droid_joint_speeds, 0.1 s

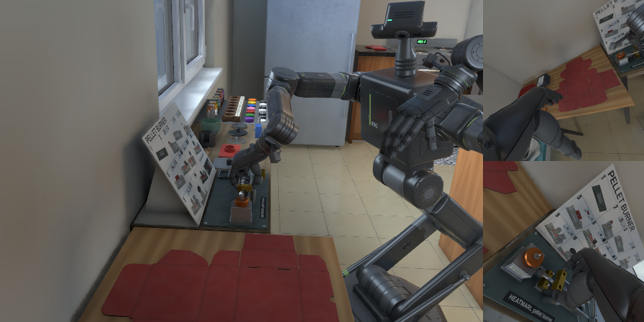R joints 104 -1 -106 74 65 -93 92, 563 14 89, -10 -25 -96, 94 -34 -1, 24, tips 15 20 124, 15 73 125, 6 45 62, -10 43 56, -22 42 51. L joints -43 84 100 121 96 -101 26, 328 429 333, 0 0 -100, -100 0 0, 96, tips 15 12 123, 21 -106 124, 4 -106 125, -13 -107 122, -28 -104 102. Torso joints 201. Base. Camera 922 1155 630, -27 -89 -36, -96 28 2

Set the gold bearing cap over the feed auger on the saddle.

[-0.10, 0.00, 0.11, -0.01, -0.13, -0.07, -0.03, 0.91, 0.000, 0.000, 0.000, 0.000, 0.000, 0.000, 0.000, 0.000, 0.000, 0.000, 0.000, 0.000, 0.000, 0.000, 0.000, 0.01, 0.00, 0.01, -0.01, 0.01, -0.01, -0.01, 0.00, 0.000, 0.000, 0.000, 0.000, 0.000, 0.000, 0.000, 0.000, 0.000, 0.000, 0.000, 0.000, 0.000, 0.000, 0.000, -0.005, 0.000, 0.000, 0.00]
